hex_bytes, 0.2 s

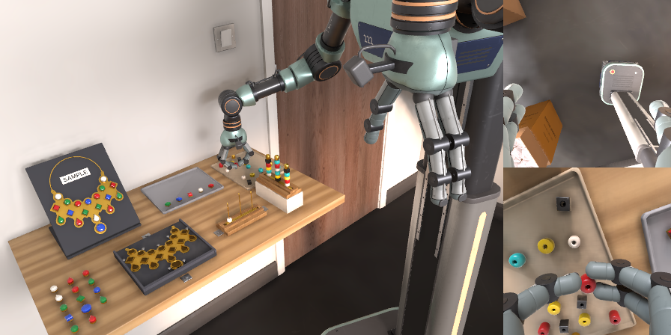R -105 699 1243, -1 100 0, -95 -1 -32, 6, tips 0 -14 129, 12 7 130, -12 13 131. L 162 244 428, 0 100 0, -29 0 96, 126, tips 0 75 145, 12 -74 147, -12 -74 147. Base. Camera 739, -4 49 87, 100 8 0

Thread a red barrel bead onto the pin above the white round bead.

9AF8A66998047EF94FFFF800800800800800800800800800800800800800800800000800800800800800800800800800800800800
